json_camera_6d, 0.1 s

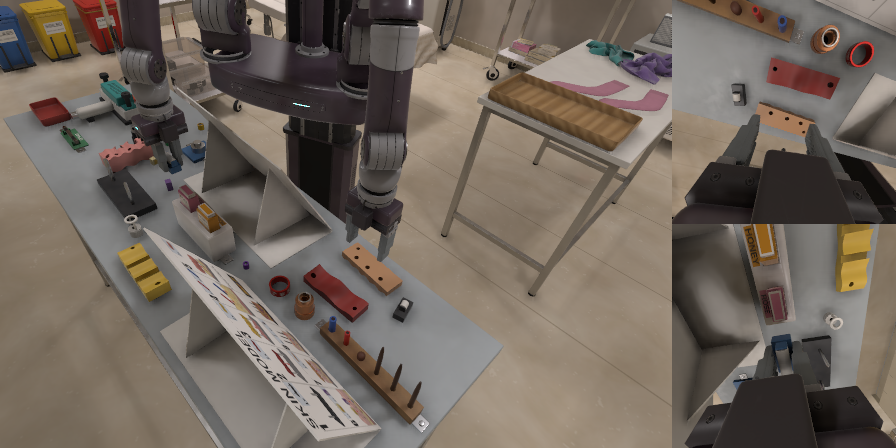R -378 -142 923, -6 71 70, -72 45 -53, 25. L 63 40 808, -6 72 69, -77 -47 43, 66. Base. Camera 1611, 6 -72 -69
{"right": {"position": [-0.378, -0.142, 0.923], "rotation": [0.692, 0.535, -0.484, -0.719, 0.453, -0.527], "gripper": 0.025}, "left": {"position": [0.063, 0.040, 0.808], "rotation": [-0.634, 0.508, -0.583, -0.771, -0.474, 0.425], "gripper": 0.066}, "base": [0.000, 0.000, 0.000]}

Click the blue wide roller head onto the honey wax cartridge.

{"right": {"position": [-0.340, -0.114, 0.891], "rotation": [0.693, 0.530, -0.489, -0.719, 0.459, -0.522], "gripper": 0.001}, "left": {"position": [0.063, 0.040, 0.807], "rotation": [-0.634, 0.508, -0.583, -0.771, -0.475, 0.425], "gripper": 0.066}, "base": [0.000, 0.000, 0.000]}
